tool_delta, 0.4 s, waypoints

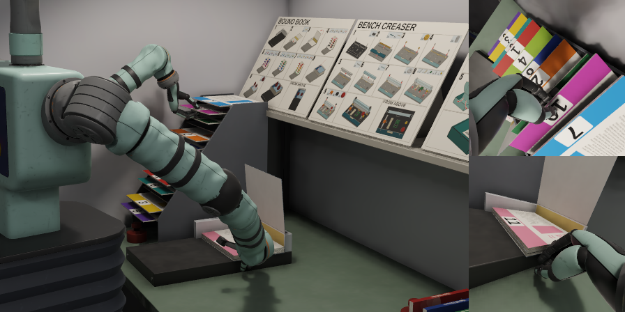R 30 662 1803, -32 81 49, 50 -29 82, 5, tips 13 30 105, 18 48 105, 3 48 105. L -113 307 2169, 84 35 42, 32 -94 15, 0, tips 13 -36 103, 17 -47 104, 3 -47 105. Base. Camera 1507, 0 20 98, 100 0 0

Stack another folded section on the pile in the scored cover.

R504502502500500500506t500500500i501512502m500500500 L501474430467499499500t504475485i499518492m501511494 B500500500
